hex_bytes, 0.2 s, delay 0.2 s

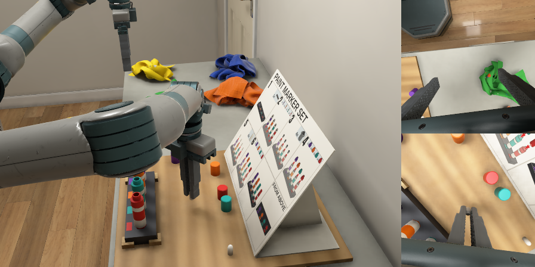R -49 681 884, 0 100 0, 78 0 -63, 10. L -255 502 1347, 0 100 0, -16 0 99, 128. Camera 746, -2 50 86, 100 4 0

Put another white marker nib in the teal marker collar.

68A6D9692800800800FF9800800800800800800000
